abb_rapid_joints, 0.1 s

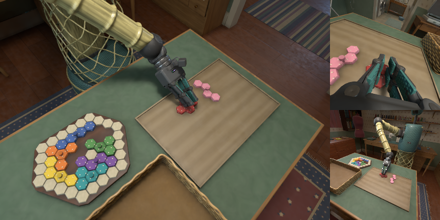R joints 110 32 37 99 19 43 119, 934 -210 54, 85 -1 -52, 0 -100 1, 13. Torso joints 605. Camera 1124 -614 676, -31 43 -85, 74 67 7
MoveAbsJ [110.3,31.9,37.3,99.4,19.4,43.3,119.0], vmax, fine, tool0;
g_MoveTo 12.9;
Set_torso [604.9];

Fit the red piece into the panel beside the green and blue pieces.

MoveAbsJ [111.3,31.7,36.7,99.8,19.9,43.1,119.2], vmax, fine, tool0;
g_MoveTo 8.6;
